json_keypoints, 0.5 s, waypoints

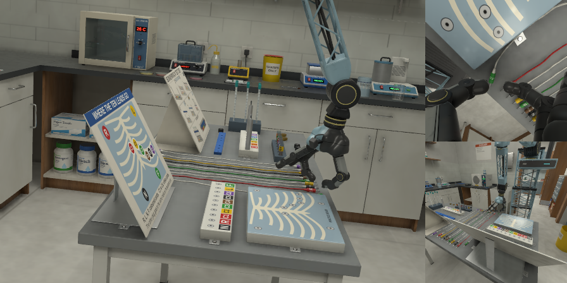R 364 -266 844, 8 -9 -99, 61 -78 12, 25, tips 0 -25 158, 30 125 157, 0 23 160, -30 124 157. Camera 908 1138 1298, -15 -96 -24, -99 13 9
{"arm": {"points": [354.8, -255.5, 963.5, 350.7, -248.9, 841.7, 378.0, -284.1, 847.2], "thumb": [0.0, -25.0, 157.8], "index": [30.3, 124.5, 157.2], "middle": [0.0, 23.2, 159.8], "ring": [-30.3, 124.2, 157.3]}}

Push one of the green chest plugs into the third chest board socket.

{"arm": {"points": [357.3, -253.1, 929.0, 353.1, -246.9, 807.2, 381.3, -280.5, 812.6], "thumb": [0.0, -25.2, 157.9], "index": [30.3, 125.0, 157.0], "middle": [0.0, 23.5, 160.0], "ring": [-30.3, 124.5, 157.1]}}
